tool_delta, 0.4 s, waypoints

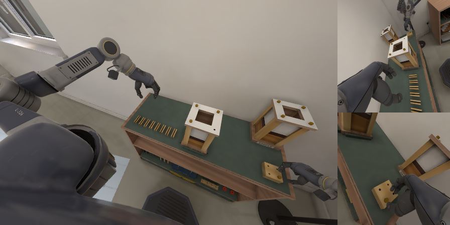R 600 649 127, -1 100 0, -10 0 100, 30, tips 15 24 124, 24 69 125, 6 69 125, -9 40 66, -21 39 59. L -103 369 422, -1 100 0, -100 0 -7, 50, tips 15 -14 125, 24 -79 126, 6 -79 125, -10 -40 66, -21 -39 59. Base. Camera 752, 0 76 65, 100 0 0

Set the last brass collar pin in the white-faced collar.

R496495526500499500501t500500500i500501500m500500500r500500498l501501499 L499501500500500500501t500500500i500500500m500499500r500500500l500500500 B500500499
